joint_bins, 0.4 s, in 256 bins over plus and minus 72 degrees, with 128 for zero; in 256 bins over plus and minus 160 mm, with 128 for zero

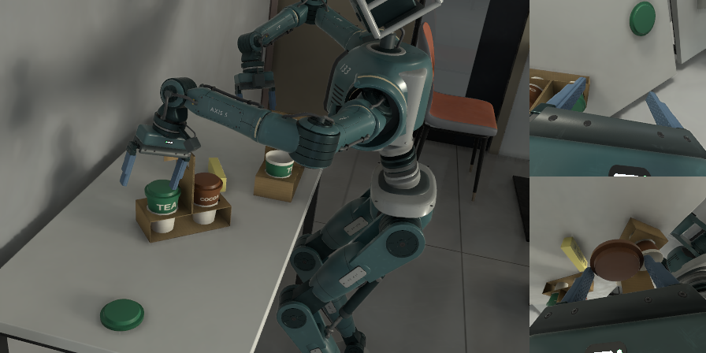R joints 110 45 -113 113 -55 66 112, 365 -106 167, -26 36 -90, -83 -55 2, 89. L joints 120 74 -113 92 85 -85 -31, 486 486 224, 24 16 -96, 71 64 29, 107. Torso joints 334. Base. Camera 75 1613 900, 13 -87 -48, -98 -19 9

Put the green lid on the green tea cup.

130 132 128 142 126 123 138 204 115 136 126 105 131 154 155 249 128 128 128 128
